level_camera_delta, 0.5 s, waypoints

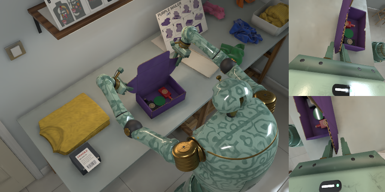R 192 1253 1194, -32 91 -25, -57 2 82, 25. L -82 1257 1003, 59 71 39, 57 -2 -82, 19. Base. Camera 1422, 0 80 60, 100 0 0

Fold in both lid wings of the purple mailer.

R500500499500500500491 L500500500500500500494 B500500500
